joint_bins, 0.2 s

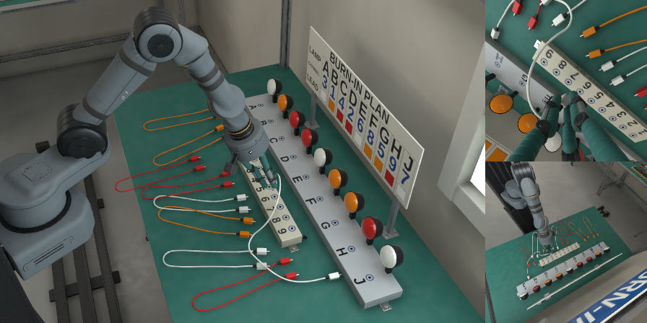R joints -7 37 36 118 -25 7 -65, 589 -203 938, 29 -21 -93, -79 50 -36, 17. Torso joints 817. Base. Camera -146 -888 1945, 50 54 -68, 72 -69 -2

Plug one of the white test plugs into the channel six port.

154 95 138 141 120 91 114 15 128 128 128 128
